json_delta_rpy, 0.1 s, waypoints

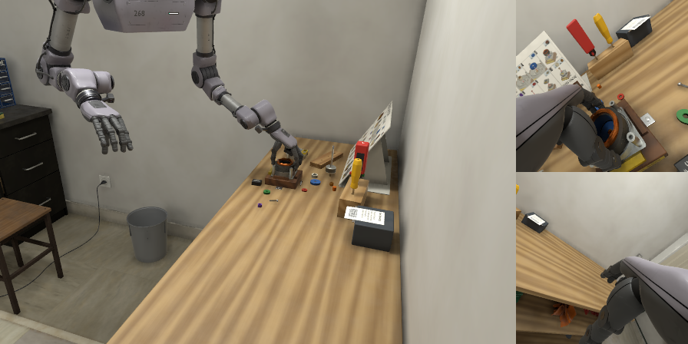R 323 -291 287, 35 -8 -93, 93 13 34, 96, tips 15 -12 123, 26 105 124, 5 106 125, -16 106 122, -40 102 103. L 343 364 74, 0 -1 -100, -88 -48 0, 79, tips 15 0 124, 25 -95 126, 5 -94 125, -12 -43 56, -28 -40 51. Base. Camera 1273 -666 658, -66 63 -41, 68 73 3

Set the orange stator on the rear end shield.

{"right": {"position": {"x": 0.0, "y": 0.0, "z": 0.2}, "rotation": {"roll": 0.4, "pitch": -0.2, "yaw": 0.0}}, "left": {"rotation": {"roll": 0.0, "pitch": -0.1, "yaw": 0.5}, "grip": 0.91, "thumb": {"thumb_x": 0.1, "thumb_y": 5.3, "thumb_z": -0.1}, "index": {"index_x": 0.7, "index_y": -3.7, "index_z": -0.1}, "middle": {"middle_x": 0.0, "middle_y": -3.7, "middle_z": -0.1}, "ring": {"ring_x": 0.0, "ring_y": 0.8, "ring_z": 4.6}, "little": {"little_x": -0.1, "little_y": 0.8, "little_z": 3.6}}, "base": {"forward": -0.1, "left": 0.1, "turn_left": 0.0}}
